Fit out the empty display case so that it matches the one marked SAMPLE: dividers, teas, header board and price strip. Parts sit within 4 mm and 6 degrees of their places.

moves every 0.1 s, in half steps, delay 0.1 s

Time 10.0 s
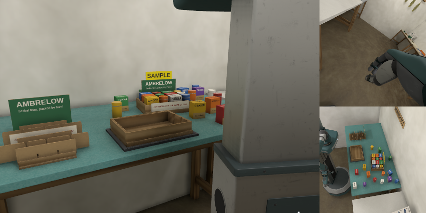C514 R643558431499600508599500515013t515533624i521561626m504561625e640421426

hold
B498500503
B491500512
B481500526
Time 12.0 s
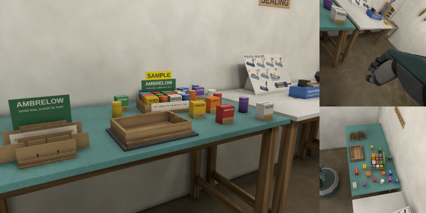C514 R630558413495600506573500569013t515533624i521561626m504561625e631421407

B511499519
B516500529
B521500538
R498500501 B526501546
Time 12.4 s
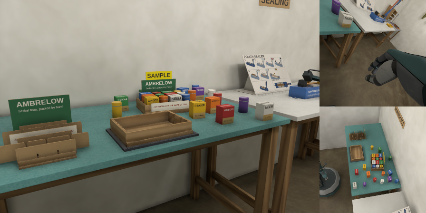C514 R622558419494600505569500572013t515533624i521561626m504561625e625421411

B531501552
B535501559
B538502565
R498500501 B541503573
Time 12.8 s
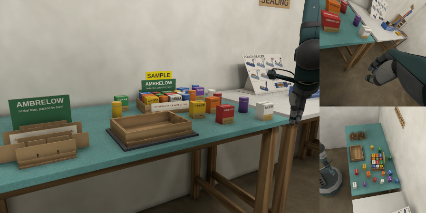C514 R600558433494600505558500581013t515533624i521561626m504561625e605421425

B545503577
B548504579
B550504583
B552505586
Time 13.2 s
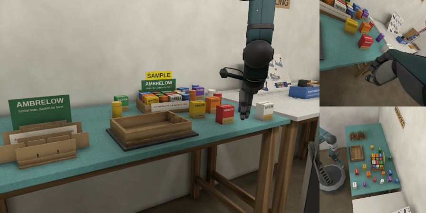C514 R563558447493600503539500592013t515533624i521561626m504561625e572421440

B553505586
B554505587
B554505587
B554505587
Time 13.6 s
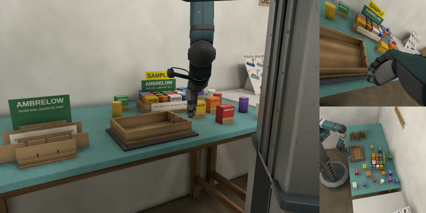C514 R519558452492600501515500599013t515533624i521561626m504561625e529421448

B553505585
B552505581
B550505578
B549505575
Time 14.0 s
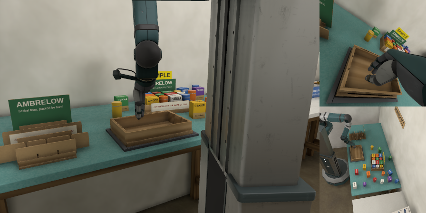C514 R474558447492600499489500599013t515533624i521561626m504561625e485421445

B546504571
B543504565
B539503560
B535503554
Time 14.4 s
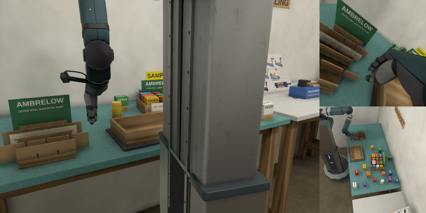C514 R438558433493600497468500595013t515533624i521561626m504561625e448421433

B531503548
B527502542
B523502533
R502498501 B518502526
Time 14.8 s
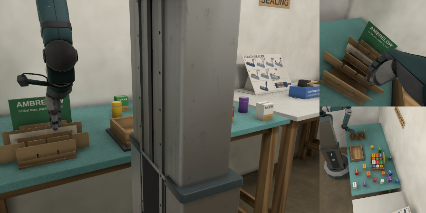C514 R416558420493600497455500590013t515533624i521561626m504561625e425421420

B513502519
B508501511
R502500501
hold
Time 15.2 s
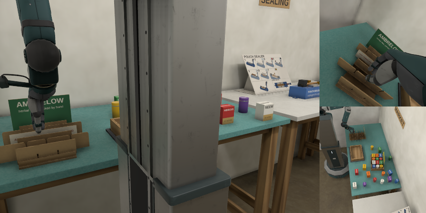C514 R409558415493600496451500587013t515533624i521561626m504561625e415421414

hold
hold
hold
hold
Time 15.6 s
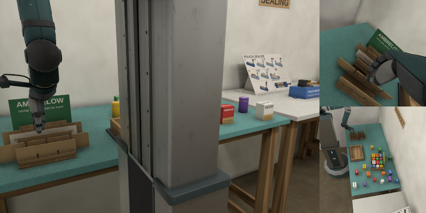C514 R409558415493600496451500587013t515533624i521561626m504561625e415421414

hold
hold
R502524501500502500500 B500500500
R502546504
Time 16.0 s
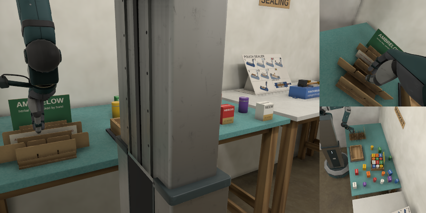C514 R409558415493600496451500587013t515533624i521561626m504561625e415421414

R502550504
R500542503
R502532501
R500522500
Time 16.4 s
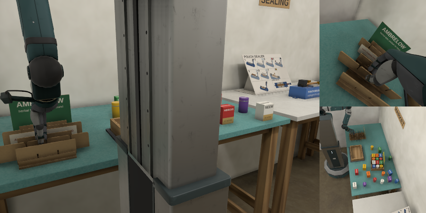C514 R409568415493600496452500588013t515533624i521561626m504561625e415430415

R500510500
R500504500
hold
hold
Rt500501501i500498500m500498500
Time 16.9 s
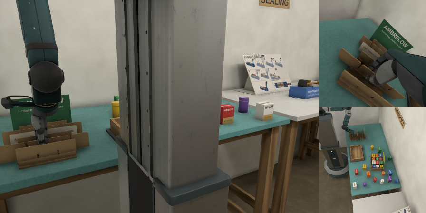C514 R409570416493600496452500588013t515533624i521561626m504561625e415433415

Rt501506499i500497499m500497499
Rt501507498i500496499m500496498
Rt501508498i500496499m500496498
Rt501506498m500497499
Rt501505499i500497500m500497500
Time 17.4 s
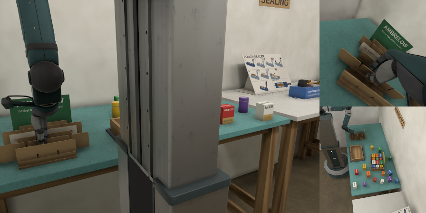C514 R409570416493600496452500588003t516539623i521557625m504557624e415433415

Rt500506498i500497499
Ri500496498m500497499
Rm500496498
Ri500496498
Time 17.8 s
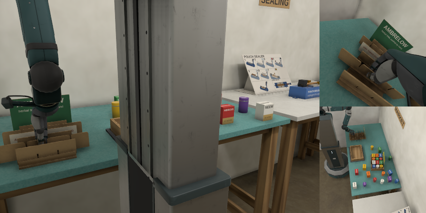C514 R409570416493600496452500588000t516541623i521556625m504556624e415433415

Ri500497499
Ri500498500m501496498
hold
R500496500
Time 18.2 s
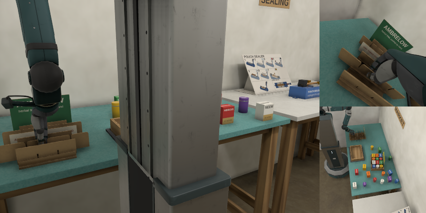C514 R409570416493600496452500588000t516541623i522556625m504555624e415433415

R500478500
R498458503
R492438514
R483430525
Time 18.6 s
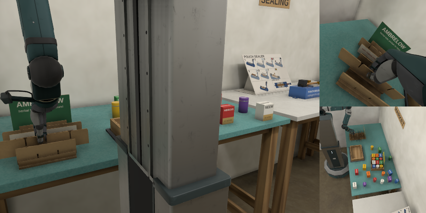C514 R409566416493600496452500588000t516541623i522556625m505555624e415429415

R477442537
R474462541502500501500
R478480536
R482492527
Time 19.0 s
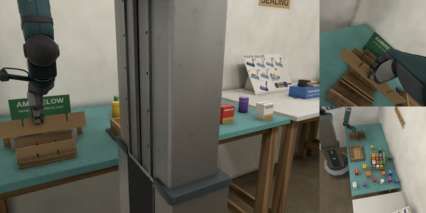C514 R405554423493600497452499588000t516541623i522556625m505554623e416415414

hold
R498500503
hold
hold
B499500500
